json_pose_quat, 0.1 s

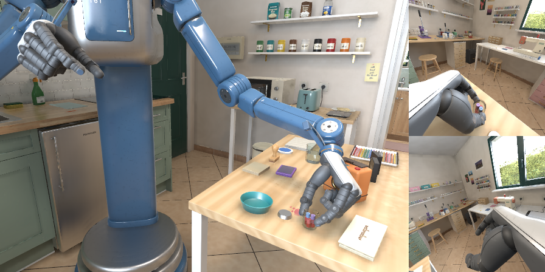R 645 23 1214, 31 73 -61, 95 -27 16, 36, tips 22 26 176, 21 106 178, 9 62 106, -15 58 94, -31 56 85. L 732 579 841, 16 -62 -77, -97 -26 1, 15, tips 21 -41 176, 21 -91 178, 9 -62 94, -14 -58 84, -30 -58 76. Camera 1284 185 1239, -95 16 -28, 16 99 1
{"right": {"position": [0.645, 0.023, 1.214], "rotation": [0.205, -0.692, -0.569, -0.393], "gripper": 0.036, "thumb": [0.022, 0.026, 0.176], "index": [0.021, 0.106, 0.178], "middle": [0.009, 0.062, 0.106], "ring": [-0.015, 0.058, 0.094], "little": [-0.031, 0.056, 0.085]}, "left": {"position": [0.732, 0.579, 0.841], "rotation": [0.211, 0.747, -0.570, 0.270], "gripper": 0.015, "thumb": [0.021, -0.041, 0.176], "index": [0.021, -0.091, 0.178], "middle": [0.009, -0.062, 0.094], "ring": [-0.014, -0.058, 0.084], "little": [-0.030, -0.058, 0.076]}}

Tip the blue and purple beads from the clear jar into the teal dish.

{"right": {"rotation": [0.205, -0.692, -0.569, -0.394], "thumb": [0.022, 0.026, 0.177], "little": [-0.030, 0.056, 0.084]}, "left": {"position": [0.729, 0.577, 0.864], "rotation": [0.201, 0.755, -0.580, 0.231], "gripper": 0.000, "thumb": [0.023, -0.060, 0.171], "index": [0.024, -0.072, 0.172], "middle": [0.009, -0.062, 0.092], "ring": [-0.015, -0.059, 0.081], "little": [-0.030, -0.058, 0.074]}}
